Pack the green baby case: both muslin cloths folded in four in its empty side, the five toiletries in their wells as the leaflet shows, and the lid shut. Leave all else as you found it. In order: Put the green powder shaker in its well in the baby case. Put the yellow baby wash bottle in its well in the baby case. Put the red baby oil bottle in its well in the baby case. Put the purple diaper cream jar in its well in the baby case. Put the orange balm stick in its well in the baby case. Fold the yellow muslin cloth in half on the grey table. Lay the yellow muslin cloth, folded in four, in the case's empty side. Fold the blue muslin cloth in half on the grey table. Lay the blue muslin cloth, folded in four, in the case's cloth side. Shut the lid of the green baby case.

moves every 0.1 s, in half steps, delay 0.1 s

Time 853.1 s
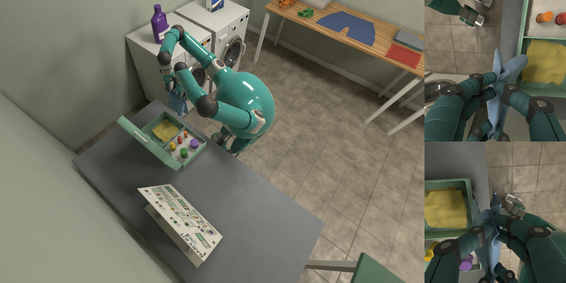C560 R446741485511599503564491577000t500490645i512505647m488505647e450690557 L464741470501599512436510423000t500507646i512494647m488495647e496677396

R506570508509498491500 L508572507509498491500
R498562496505500496500 L498564496
R488552484e485508483 L488552484
R476538472497500504500 L477538469497500504500
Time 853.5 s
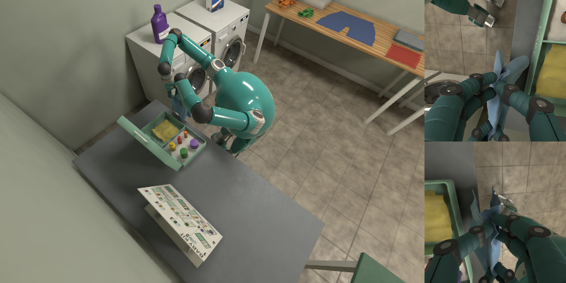C560 R447755486516598509562483576000t500490645i512505647m488505647e446694554 L465756471506598517438517424000t500507646i512494647m488495647e492685393

R466526461494500505500 L468526460494500505500
R460520452490500507500 L462518452492500506500
R457518447489500510500 L458516449489500510500
R457518445487500510500 L455520446487500510500
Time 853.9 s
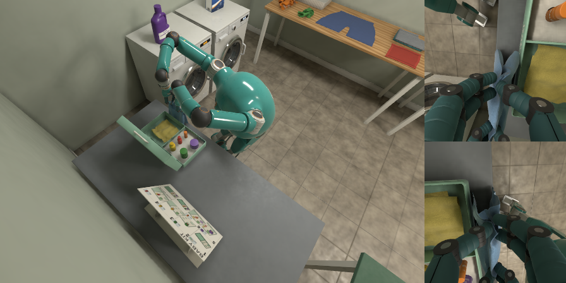C560 R439761476512599504563489577000t500490645i512505647m488505647e442695547 L457761462502599512437511423000t500507646i512494647m488495647e492686390

R456522448487500510500 L455524446487500510500
R457528450487500510500e486508471 L457528447489500510500
R459534451487500510500 L459532451489500510500
R463540453489500510500 L464540455489500510500
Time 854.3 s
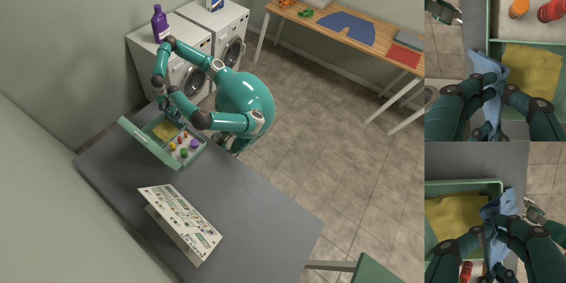C560 R429768463504600494563502578000t500490645i512505647m488505647e439698540 L447768448494600503437498423000t500507646i512494647m488495647e492689388

R465544459491500509500 L466544461491500509500
R467544462491502509500 L467544462493500508500
R470544463493502508500 L470544463492500506500
R472540464492500506500 L471542463492500506500
